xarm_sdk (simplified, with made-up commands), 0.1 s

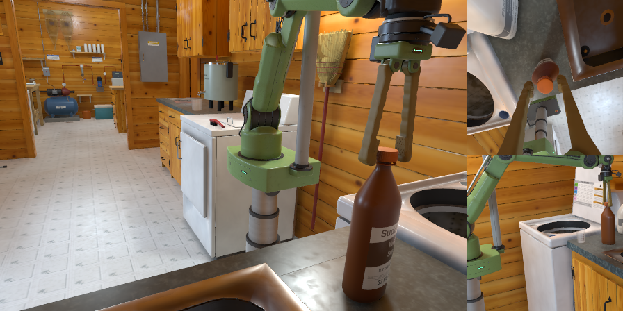R 317 815 246, 0 0 -100, 100 -9 0, 53. Camera 723 1118 361, -42 -87 -27, -90 43 3
arm.set_servo_cartesian([316.8, 815.4, 245.7, 179.9, -0.2, 84.7])
arm.set_gripper_position(465)

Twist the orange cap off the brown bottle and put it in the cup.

arm.set_servo_cartesian([317.0, 814.8, 243.1, 179.9, -0.2, 84.7])
arm.set_gripper_position(111)
